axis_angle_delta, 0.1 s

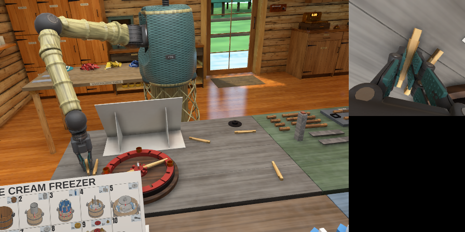R 725 -458 21, 0 0 -100, -30 95 0, 15. Base. Camera 1705 -115 696, -90 7 -43, 10 99 -5

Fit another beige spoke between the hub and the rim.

position: 0.0 0.0 0.1; gripper: 1.0
base: 0.0 0.0 0.0
